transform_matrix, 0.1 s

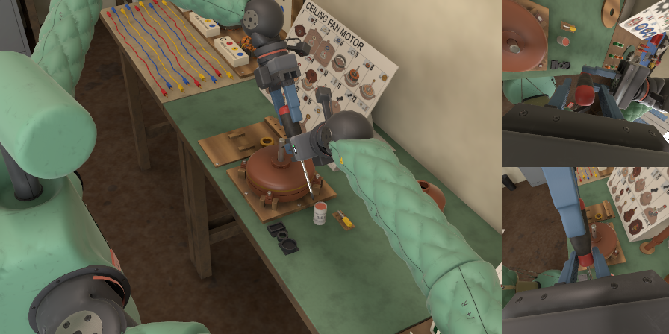R 580 37 217, 2 76 -64, 100 -2 0, 26. L 582 76 263, -3 -64 -77, -1 -77 64, 52. Camera 59 -757 963, 35 68 -65, 89 -46 -1
right matrix: 0.013 1.000 0.015 0.580 0.644 -0.020 0.765 0.037 0.765 0.000 -0.644 0.217; gripper: 0.026
left matrix: 1.000 -0.009 -0.026 0.582 -0.023 -0.771 -0.636 0.076 -0.014 0.636 -0.771 0.263; gripper: 0.052

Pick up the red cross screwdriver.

right matrix: 0.014 1.000 0.015 0.579 0.644 -0.020 0.764 0.037 0.765 -0.001 -0.645 0.217; gripper: 0.000
left matrix: 1.000 -0.010 -0.025 0.581 -0.023 -0.771 -0.637 0.068 -0.013 0.637 -0.771 0.253
